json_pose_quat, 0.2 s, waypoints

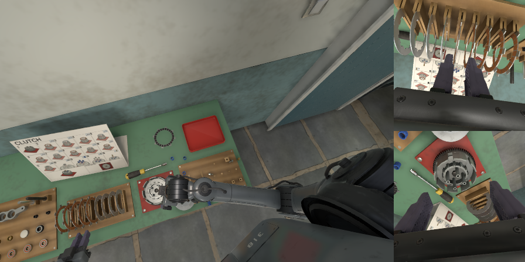R 306 45 981, 21 26 -94, -70 71 5, 94. L 398 423 918, 65 -27 -71, 38 92 0, 22. Base. Head -39 69. Camera 203 -35 1774, 28 -23 -93, -64 -77 0
{"right": {"position": [0.306, 0.045, 0.981], "rotation": [0.147, -0.371, 0.913, 0.085], "gripper": 0.094}, "left": {"position": [0.398, 0.423, 0.918], "rotation": [0.375, 0.180, 0.906, -0.074], "gripper": 0.022}, "base": [0.000, 0.000, 0.000], "head": [-0.689, 1.200]}

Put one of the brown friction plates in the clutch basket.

{"right": {"rotation": [0.146, -0.370, 0.914, 0.083]}, "left": {"position": [0.414, 0.413, 0.907], "rotation": [0.375, 0.179, 0.907, -0.073]}}
